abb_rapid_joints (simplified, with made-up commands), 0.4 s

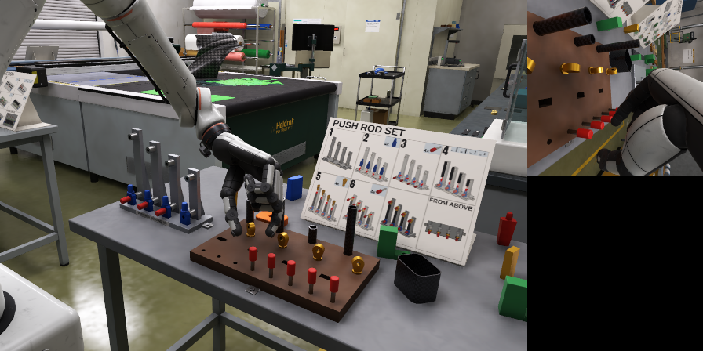R joints -7 32 103 150 -85 -76, 548 -128 96, -53 -36 -77, 57 -82 -1, 26, tips 21 33 177, 21 99 178, 9 62 105, -14 57 94, -30 55 84. Torso joints 575. Base. Camera -53 -539 462, 79 51 -33, 55 -83 2
MoveAbsJ [-6.9,32.3,103.3,150.3,-84.6,-76.1], v10, fine, tool0;
g_MoveTo 25.8;
Set_thumb [21.4,33.5,176.7];
Set_index [21.3,99.4,178.4];
Set_middle [8.9,61.7,105.3];
Set_ring [-13.9,57.0,94.0];
Set_little [-30.1,55.1,84.5];
Set_torso [574.5];
Set_base [0.0,0.0,0.0];

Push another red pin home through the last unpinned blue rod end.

MoveAbsJ [-6.9,35.5,103.4,148.4,-82.3,-74.1], v80, fine, tool0;
g_MoveTo 16.4;
Set_thumb [21.4,39.6,176.7];
Set_index [21.4,91.1,178.5];
Set_middle [8.8,62.0,105.0];
Set_ring [-14.0,57.1,94.0];
Set_little [-29.7,55.0,84.4];
Set_base [-0.1,-0.2,0.0];
